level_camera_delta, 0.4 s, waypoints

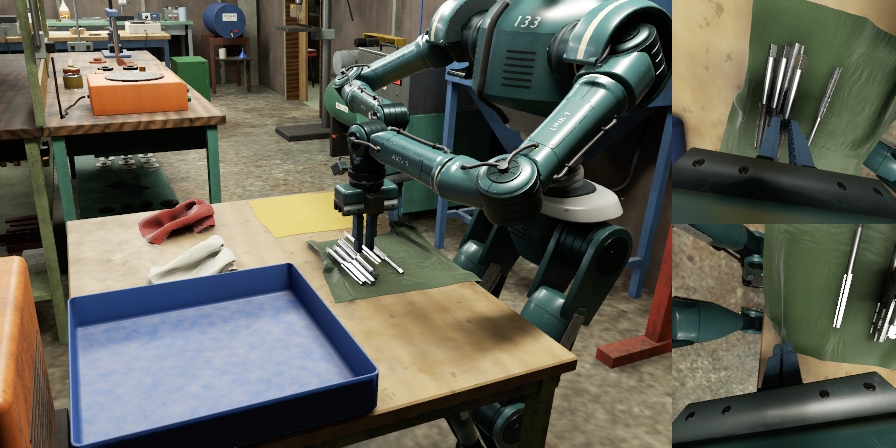R 136 471 1238, 7 99 -15, -73 -5 -69, 2. L 61 469 1071, 0 100 0, 92 0 40, 13. Base. Camera 518, 1 37 93, 100 -2 0

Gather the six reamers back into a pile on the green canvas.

R500500500500500500498 L473504490500500500496 B500500500
